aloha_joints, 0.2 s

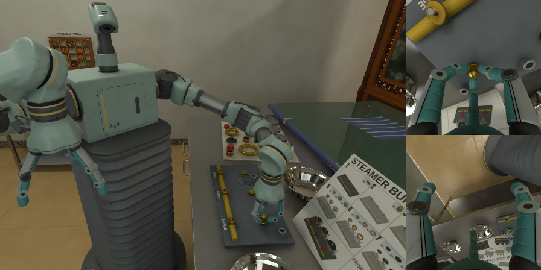R joints 107 56 -74 122 -119 141 108, 367 -265 317, 0 0 -100, 0 100 0, 142, tips 0 -82 147, 71 41 147, -71 41 147. L joints 71 31 -72 79 -146 115 149, 578 209 50, 1 0 -100, -80 60 0, 24, tips 0 20 147, 17 -10 147, -17 -10 147. Torso joints 352. Base. Camera 853 -349 641, -64 62 -45, 69 72 2
[1.237, 0.544, -1.252, 1.370, -2.554, 2.010, 2.593, 0.17, 0.000, 0.020, 0.147, 0.017, -0.010, 0.147, -0.017, -0.010, 0.147, 1.864, 0.972, -1.286, 2.133, -2.085, 2.461, 1.878, 1.00, 0.000, -0.082, 0.147, 0.071, 0.041, 0.147, -0.071, 0.041, 0.147, 0.352, 0.000, 0.000, 0.000]

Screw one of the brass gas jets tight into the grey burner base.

[1.233, 0.544, -1.246, 1.372, -2.560, 2.015, 2.626, 0.17, 0.000, 0.020, 0.147, 0.017, -0.010, 0.147, -0.017, -0.010, 0.147, 1.864, 0.972, -1.286, 2.133, -2.085, 2.461, 1.878, 1.00, 0.000, -0.082, 0.147, 0.071, 0.041, 0.147, -0.071, 0.041, 0.147, 0.352, 0.000, 0.000, 0.000]
